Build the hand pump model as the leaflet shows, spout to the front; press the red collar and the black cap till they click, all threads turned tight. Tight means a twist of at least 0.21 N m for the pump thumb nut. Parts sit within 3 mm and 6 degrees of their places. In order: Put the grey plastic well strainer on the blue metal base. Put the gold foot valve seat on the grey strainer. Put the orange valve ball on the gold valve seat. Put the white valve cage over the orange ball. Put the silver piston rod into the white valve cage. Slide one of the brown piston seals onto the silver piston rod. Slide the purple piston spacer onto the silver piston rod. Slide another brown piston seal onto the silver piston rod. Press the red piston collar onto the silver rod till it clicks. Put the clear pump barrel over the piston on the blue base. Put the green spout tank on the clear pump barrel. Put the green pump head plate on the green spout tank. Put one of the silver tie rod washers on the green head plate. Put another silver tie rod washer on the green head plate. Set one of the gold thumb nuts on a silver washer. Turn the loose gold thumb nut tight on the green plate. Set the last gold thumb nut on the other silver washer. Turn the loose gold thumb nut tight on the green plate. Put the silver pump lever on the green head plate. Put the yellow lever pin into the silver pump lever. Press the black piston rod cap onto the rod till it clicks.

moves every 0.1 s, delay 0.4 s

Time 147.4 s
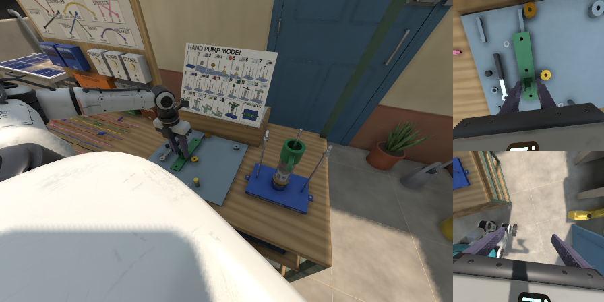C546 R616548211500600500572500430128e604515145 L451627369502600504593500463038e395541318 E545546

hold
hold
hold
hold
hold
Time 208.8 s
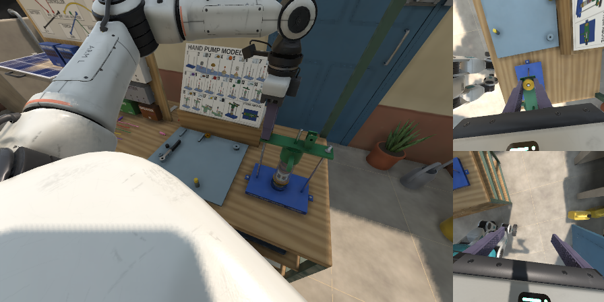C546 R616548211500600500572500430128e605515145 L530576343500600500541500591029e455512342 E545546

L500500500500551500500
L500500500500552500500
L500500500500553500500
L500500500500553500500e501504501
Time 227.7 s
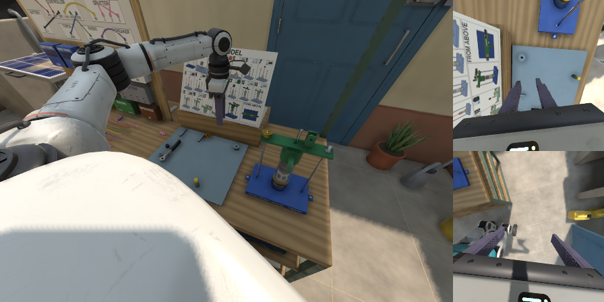C546 R616548211500600500572500430128e605515145 L493595386500600500490500400040e432531342 E545546

L484523520500467500500
L484524520501467500500
L484525520501468500500
L484527521501475500500
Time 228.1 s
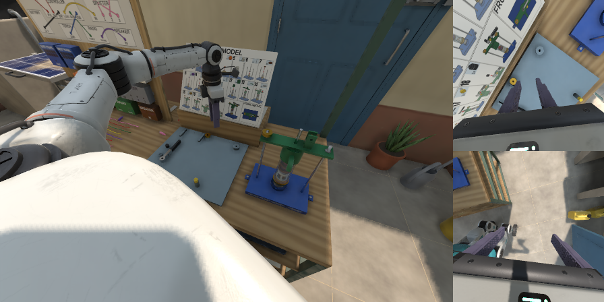C546 R616548211500600500572500430128e605515145 L486605395500600500540500408040e432534342 E545546

L484528520500483500500
L490526512500491500500
L497521505501497500500e506505501
L500514501
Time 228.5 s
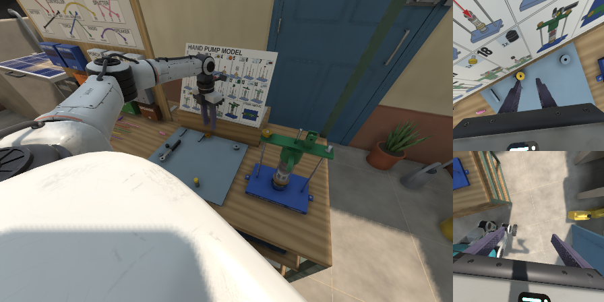C546 R616548211500600500572500430128e605515145 L479615403500600500578500437040e435538343 E545546

L500507500
L500504500
hold
hold
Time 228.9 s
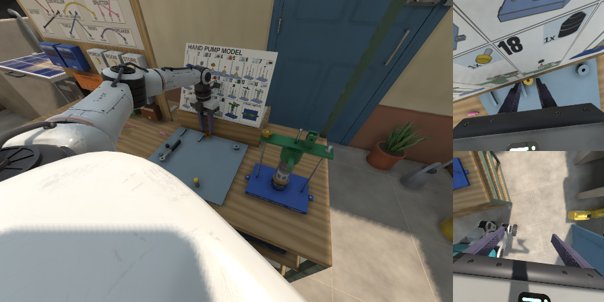C546 R616548211500600500572500430128e605515145 L475625408500600499585500447040e439542344 E545546

L500500500
hold
hold
L499507500
L499512500
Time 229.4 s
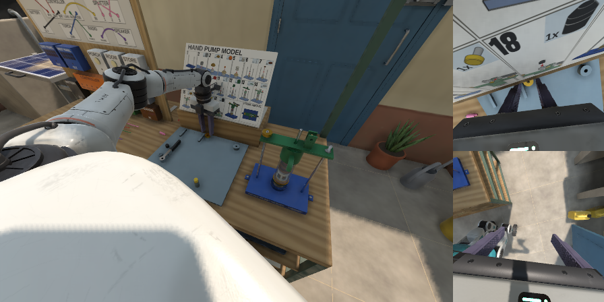C546 R616548211500600500572500430128e605515145 L475627408500600500585500447040e440543344 E545546

L500512500
L501509500
L501505500
hold
L500500500500500500460
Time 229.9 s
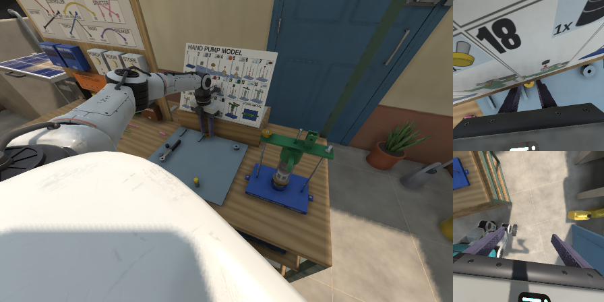C546 R616548211500600500572500430128e605515145 L475631408500600500585500447040e440544344 E545546

hold
hold
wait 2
L500501500
L500500500
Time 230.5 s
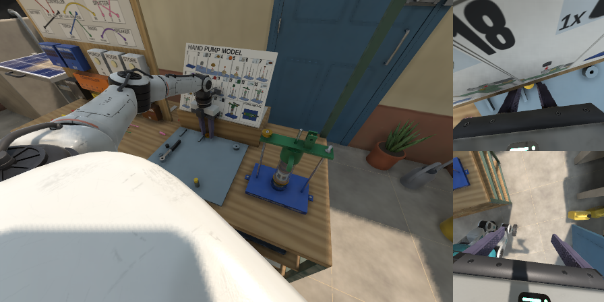C546 R616548211500600500572500430128e605515145 L475632408500600500585500447040e441545344 E545546

L501493499
L505484496
L515475488500497500500
L525471479500494500500
L531470473500491500500
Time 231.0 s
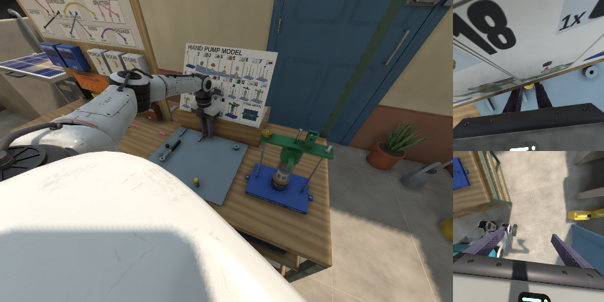C546 R616548211500600500572500430128e605515145 L475632408500600500585500447029e441545344 E545546

L534470471499487500500e498485500
L535470470499485500500
L536470470499485500500
L537471470499485500500
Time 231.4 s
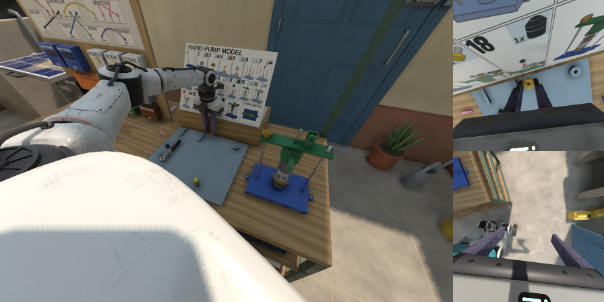C546 R616548211500600500572500430128e605515145 L481623403500600501587500451029e437541344 E545546

L537471470499484500500
L537471471499484500500
L537471472499484500500e522487502
L537469473500484499500e522484501
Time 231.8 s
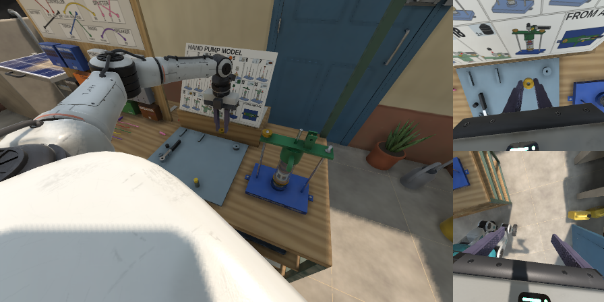C546 R616548211500600500572500430128e605515145 L496610390500600501595501469029e438535344 E545546

L536468473500485499500e523485500
L535468473499485500500e528485499
L536468473499484500500
L536468473500484500500
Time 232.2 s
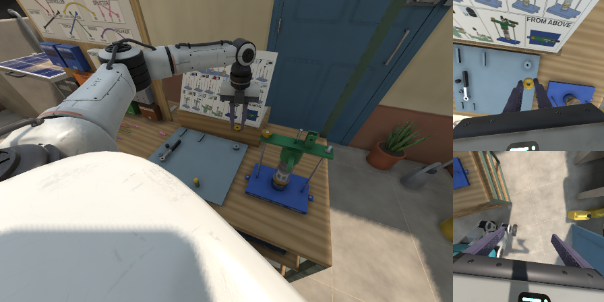C546 R616548211500600500572500430128e605515145 L513597378499600500600501493029e446531345 E545546

L535468472500484500500
L535469471500485500500
L536470471500485500500e533480488
L536472470500484499500
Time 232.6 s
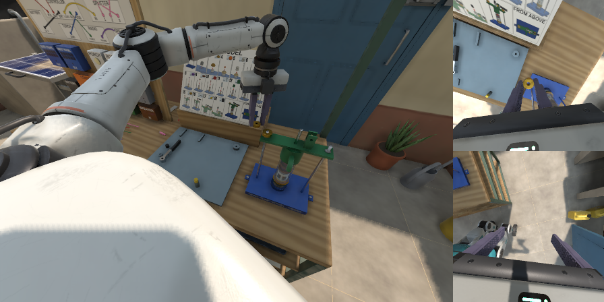C546 R616548211500600500572500430128e605515145 L528583366500600500599500517029e457524345 E545546

L536473469500484499500
L537478466500486500500
L537484464500488500500
L535497462500491499500
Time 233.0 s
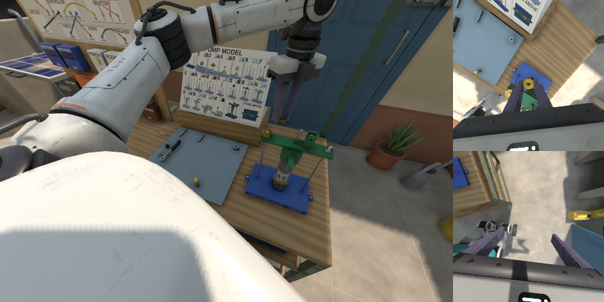C546 R616548211500600500572500430128e605515145 L544570354499600500592501539029e472516341 E545546

L530510463500495499500e525500485
L520518473500498500500
L511519485
L504514494
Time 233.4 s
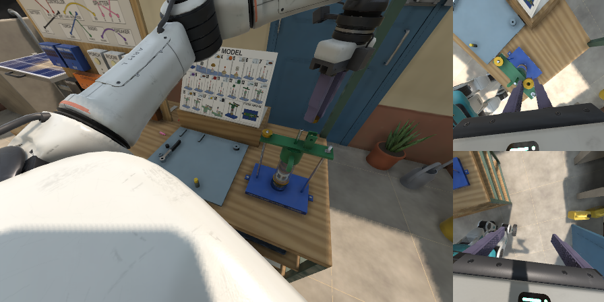C546 R616549211500600500572500430128e604515145 L560560339499600500581501558029e488511333 E545546

L501508498
L500504500
hold
hold
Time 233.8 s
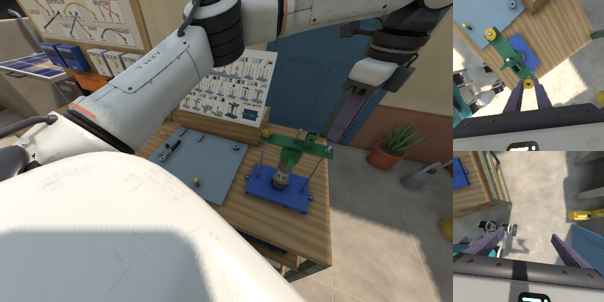C546 R616548211500600500572500430128e604515145 L570566328499600500578501562029e496512329 E545546

hold
L499502500
L499505500
L500506500
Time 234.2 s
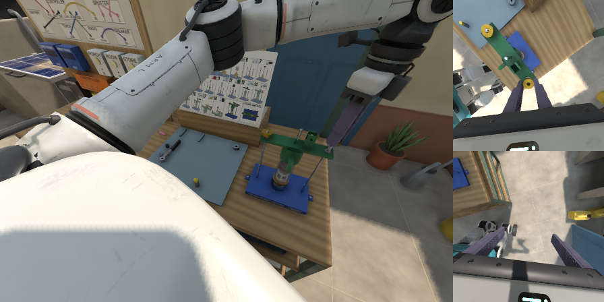C546 R616548211500600500572500430128e605515145 L570568327500600500578501562029e496513329 E545546

L500506500
L500507500
L499507500
L500507500
L500507500
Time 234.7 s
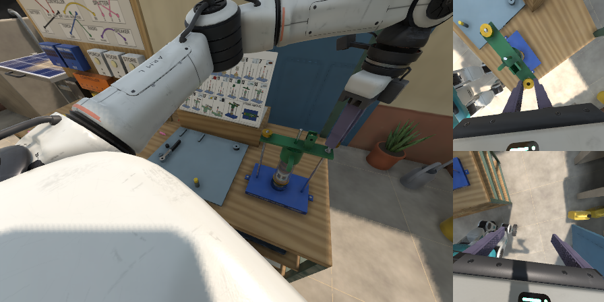C546 R616548211500600500572500430128e605515145 L570570327500600500579500562029e496514330 E545546

hold
hold
L500503500500514500500
L500503500500529500500
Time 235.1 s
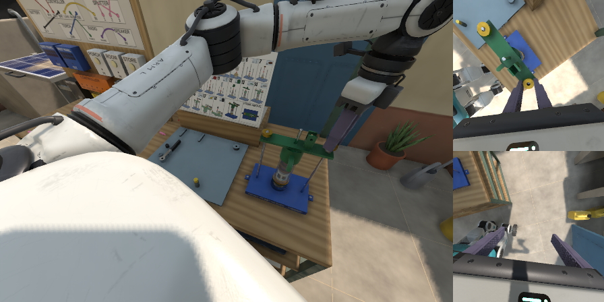C546 R616548211500600500572500430128e605515145 L570573327500600500579500562029e496516330 E545546

L500503500500541500500e499502501
L500503500500549500500
L500503500500552500500
L500503499500553500500
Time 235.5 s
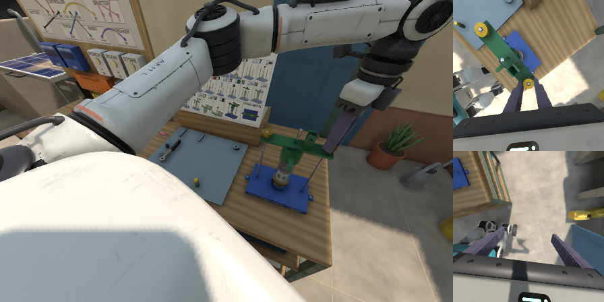C546 R616548211500600500572500430128e605515145 L570574327500600500583500556029e496516331 E545546

L500503499500553500500e500503501
L500503499500553500500
L500503499500553500500
L500503499499553500500e501504501
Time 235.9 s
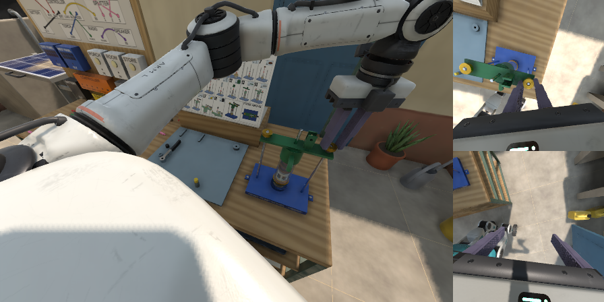C546 R616548211500600500572500430128e605515145 L570574327500600500600500491029e496518331 E545546

L500503499499553501500
L500503499500553501500
L500503499500553500500e502502500
L500503499500553500500
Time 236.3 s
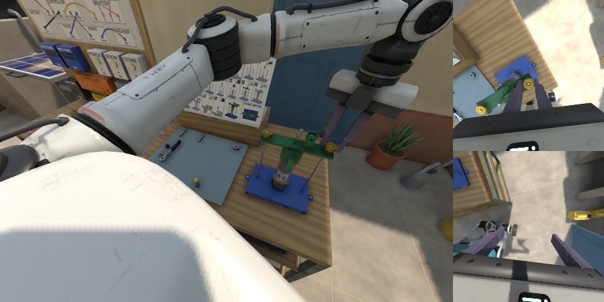C546 R616548211500600500572500430128e605515145 L570574327501600501564500423029e496519332 E545546

L500503499500553500500
L500503499500553500500
L500503499500553500500e502501500
L500503499500553500500
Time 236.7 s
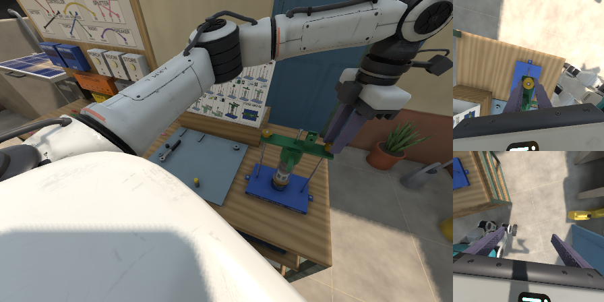C546 R616548211500600500572500430128e605515145 L570574327500600500492500400029e496520331 E545546

L500503498500553500500
L500503498500554500500
L500503498500554500500e499502501
L500503499500553500500
